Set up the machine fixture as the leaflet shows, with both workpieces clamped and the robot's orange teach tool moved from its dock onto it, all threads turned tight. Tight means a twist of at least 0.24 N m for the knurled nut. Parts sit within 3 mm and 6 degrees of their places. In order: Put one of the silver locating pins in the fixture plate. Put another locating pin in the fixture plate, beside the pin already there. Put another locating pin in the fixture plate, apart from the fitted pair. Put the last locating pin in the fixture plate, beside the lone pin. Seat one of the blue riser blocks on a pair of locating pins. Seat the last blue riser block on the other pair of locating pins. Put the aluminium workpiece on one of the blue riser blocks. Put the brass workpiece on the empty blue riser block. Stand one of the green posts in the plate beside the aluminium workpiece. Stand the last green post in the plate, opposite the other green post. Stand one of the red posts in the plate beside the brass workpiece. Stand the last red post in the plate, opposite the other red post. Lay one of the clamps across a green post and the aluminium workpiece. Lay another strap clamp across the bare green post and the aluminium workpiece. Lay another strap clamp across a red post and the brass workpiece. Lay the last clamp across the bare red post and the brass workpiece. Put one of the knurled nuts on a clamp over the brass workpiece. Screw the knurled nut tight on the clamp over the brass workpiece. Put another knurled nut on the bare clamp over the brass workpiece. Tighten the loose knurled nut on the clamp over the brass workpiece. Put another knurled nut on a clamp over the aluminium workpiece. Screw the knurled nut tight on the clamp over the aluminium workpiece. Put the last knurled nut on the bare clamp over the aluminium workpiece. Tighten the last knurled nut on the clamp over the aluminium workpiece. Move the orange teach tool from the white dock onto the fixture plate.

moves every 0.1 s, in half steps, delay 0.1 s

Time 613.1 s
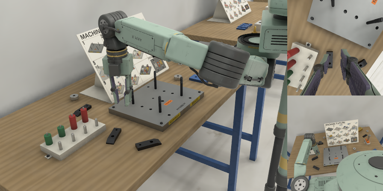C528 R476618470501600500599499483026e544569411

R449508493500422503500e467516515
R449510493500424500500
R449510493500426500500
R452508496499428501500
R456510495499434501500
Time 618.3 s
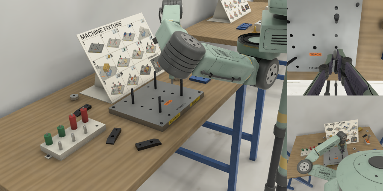C528 R524622521500600499560501580009e522569431

R501542501
R500526500
hold
hold
hold
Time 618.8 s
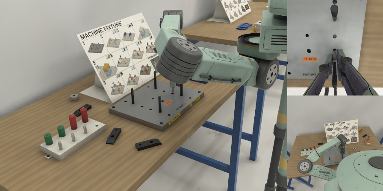C528 R525629521500600500560500580009e520572431

R497502500
R496504501
R496508501
R497510500
R500510500
R500510500
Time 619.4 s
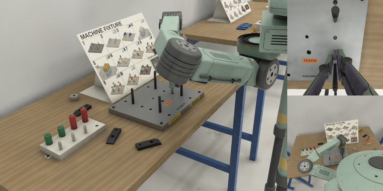C528 R524631521500600500560500580009e520573431

R500510500
R500510500
R500510500
R500510500
R500510500
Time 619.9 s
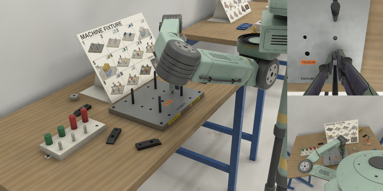C528 R524634521500600500560500580009e520574431

R500510500
R500508500
hold
R500500500
hold
hold
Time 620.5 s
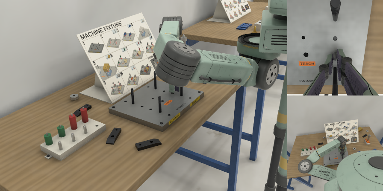C528 R524635521500600500560500580009e519575431

hold
hold
hold
R501500499500500500517
hold
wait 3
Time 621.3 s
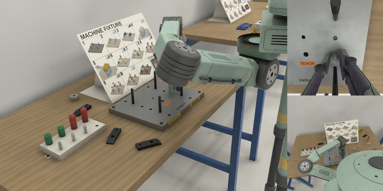C528 R524635521500600500560500580026e520575431

hold
R500496500
R500488500
R500472500
R500454500
R499434499
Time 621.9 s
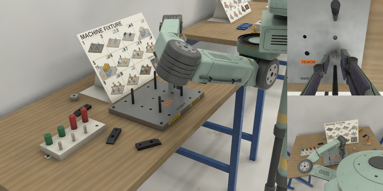C528 R524632521500600500560500580026e520573431

R497418500
R492418494
R482432484
R464458468500500500500
R443484452
